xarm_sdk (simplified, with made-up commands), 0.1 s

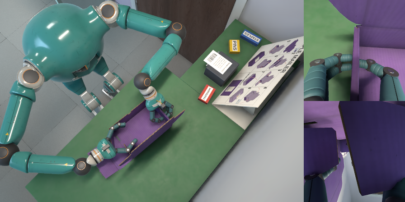R 556 -90 74, 10 98 -18, -99 11 6, 70, tips 0 -43 146, 12 43 146, -12 43 147. L 613 84 21, 63 -5 -78, -8 -100 0, 6, tips 0 12 128, 12 -11 130, -12 -11 130. Base. Camera 817 -140 1159, -26 20 -95, 70 71 -4
right.set_servo_cartesian([556.3, -89.6, 74.0, 161.1, 78.9, -115.2])
right.set_gripper_position(469)
right.move_thumb(0.0, -43.5, 146.1)
right.move_index(11.5, 43.2, 146.3)
right.move_middle(-11.5, 43.1, 146.7)
left.set_servo_cartesian([613.4, 84.2, 21.4, 179.8, -39.1, -4.2])
left.set_gripper_position(41)
left.move_thumb(0.0, 11.9, 128.0)
left.move_index(11.5, -11.2, 129.5)
left.move_middle(-11.5, -11.5, 129.8)
base.move(0.0, 0.0, 0.0)

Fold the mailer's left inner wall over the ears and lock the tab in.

right.set_servo_cartesian([559.2, -89.0, 60.5, 168.9, 82.2, -107.5])
right.set_gripper_position(476)
right.move_thumb(0.0, -45.1, 145.9)
right.move_index(11.5, 43.0, 146.3)
right.move_middle(-11.5, 43.5, 146.7)
left.set_servo_cartesian([615.6, 83.8, 21.4, 179.8, -39.0, -4.2])
left.set_gripper_position(64)
left.move_thumb(0.0, 13.3, 127.9)
left.move_index(11.5, -12.6, 129.4)
left.move_middle(-11.5, -12.9, 129.6)
